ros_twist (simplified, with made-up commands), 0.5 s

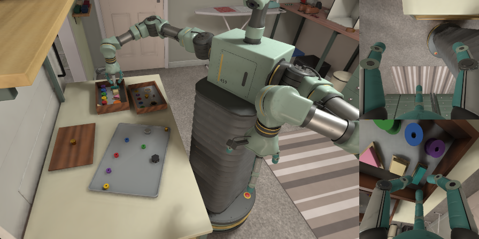R 288 -697 54, -4 -7 -100, -50 -86 8, 35, tips 0 -24 147, 23 14 148, -21 13 147. L 363 268 241, 0 0 -100, 0 -100 0, 142, tips 0 82 147, 71 -41 147, -71 -41 147. Base. Camera 802 389 764, -53 -53 -66, -72 69 3

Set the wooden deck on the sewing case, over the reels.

right_twist: {linear: {x: -0.004, y: 0.011, z: 0.036}, angular: {x: 0.00, y: 0.00, z: 0.00}}
right_gripper: {position: 0.038}
right_thumb: {thumb_x: 0.000, thumb_y: -0.004, thumb_z: 0.000}
right_index: {index_x: 0.003, index_y: 0.002, index_z: -0.001}
right_middle: {middle_x: -0.004, middle_y: 0.001, middle_z: 0.000}
left_twist: {linear: {x: 0.000, y: 0.000, z: 0.000}, angular: {x: 0.00, y: 0.00, z: 0.00}}
left_gripper: {position: 0.142}
left_thumb: {thumb_x: 0.000, thumb_y: 0.000, thumb_z: 0.000}
left_index: {index_x: 0.000, index_y: 0.000, index_z: 0.000}
left_middle: {middle_x: 0.000, middle_y: 0.000, middle_z: 0.000}
cmd_vel: {linear: {x: 0.000, y: 0.000}, angular: {z: 0.000}}
